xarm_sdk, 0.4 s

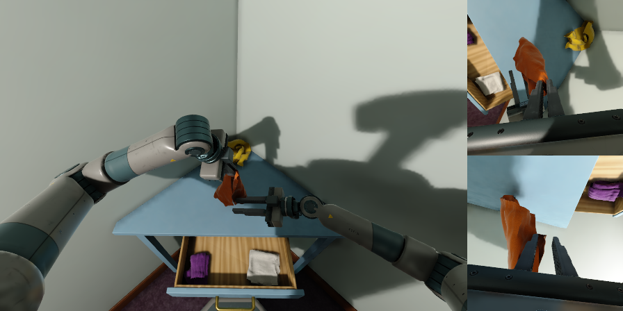R 482 -15 915, 21 91 -37, -97 22 0, 31. L 523 6 1080, 33 -29 -90, 92 -10 37, 9. Base. Head 0 49. Camera 134 -1 1597, 66 0 -75, 0 -100 0
right.set_servo_cartesian([481.8, -15.4, 915.1, 179.5, 68.1, -103.3])
right.set_gripper_position(207)
left.set_servo_cartesian([522.9, 6.3, 1080.0, 157.4, 13.7, 78.2])
left.set_gripper_position(58)
base.move(0.0, 0.0, 0.0)
head.move(0.0, 48.6)

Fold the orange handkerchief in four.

right.set_servo_cartesian([481.7, -3.0, 909.2, 179.6, 68.1, -103.2])
left.set_servo_cartesian([522.9, 6.1, 1080.1, 157.5, 13.7, 78.1])
left.set_gripper_position(36)
base.move(0.0, -0.1, 0.0)
